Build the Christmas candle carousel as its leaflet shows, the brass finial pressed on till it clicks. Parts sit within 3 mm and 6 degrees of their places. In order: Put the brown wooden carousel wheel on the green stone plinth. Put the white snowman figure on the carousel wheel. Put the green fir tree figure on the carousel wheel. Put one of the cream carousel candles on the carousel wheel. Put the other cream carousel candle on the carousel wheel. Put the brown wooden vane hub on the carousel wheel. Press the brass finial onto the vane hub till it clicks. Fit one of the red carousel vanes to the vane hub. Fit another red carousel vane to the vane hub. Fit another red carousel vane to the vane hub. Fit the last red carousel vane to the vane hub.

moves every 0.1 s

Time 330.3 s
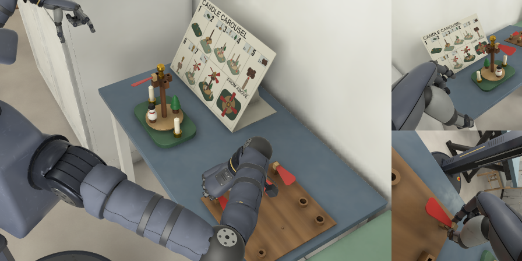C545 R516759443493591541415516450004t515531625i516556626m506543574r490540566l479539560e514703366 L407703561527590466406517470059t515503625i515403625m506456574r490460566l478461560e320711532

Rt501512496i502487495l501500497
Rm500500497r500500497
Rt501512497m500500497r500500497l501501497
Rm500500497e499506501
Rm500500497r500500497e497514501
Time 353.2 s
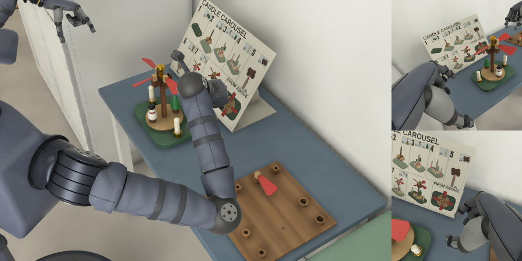C545 R509718496477590538586500552022t515521624i515573625m507543574r490540566l479539560e516720399 L407703562527590466406517470059t515503625i515403625m506456574r490460566l478461560e320710532

R537528468500501500500
R537529468e497480441
R536529468
R534528470501501500500
R532526473e491486466
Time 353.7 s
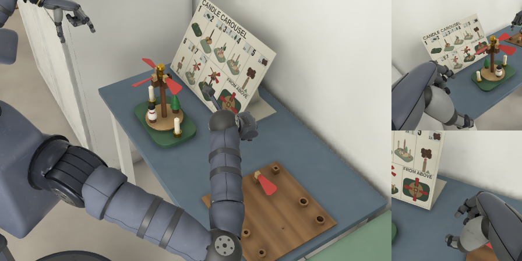C545 R530734477477589539586500551022t515521624i515573625m507543574r490540566l479539560e513709368 L407703561527590466406517470059t515503625i515403625m506456574r490460566l478461560e320710532

R532528473e486508475
R533532471
R533533471
R530533473
R521528481
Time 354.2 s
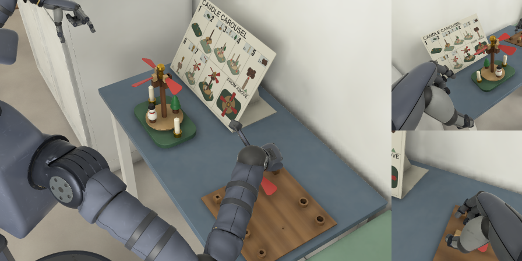C545 R546750463477589539586500551022t515521624i515573625m507543574r490540566l479539560e505716358 L407703561527590466406517470059t515503625i515403625m506456574r490460566l478461560e320710532

R512521490
R505512496
R501506499
hold
hold
hold
